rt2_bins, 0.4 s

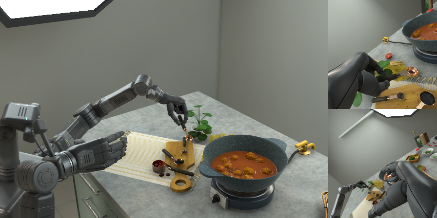R 388 -59 429, -18 95 -27, 97 22 12, 96, tips 15 -12 123, 21 106 124, 4 106 125, -13 107 122, -28 104 102. L 505 553 173, 32 -15 -94, -89 -37 -25, 3, tips 16 -34 124, 16 -58 125, 7 -45 62, -10 -43 56, -22 -42 51. Camera 743 -904 949, -19 88 -44, 98 20 -3

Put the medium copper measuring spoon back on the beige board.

0 128 128 128 128 128 128 0 128 128 128 128 128 128 128 128 128 128 128 128 128 128 128 109 141 82 71 132 144 255 128 128 128 128 128 128 128 128 128 128 128 128 128 128 128
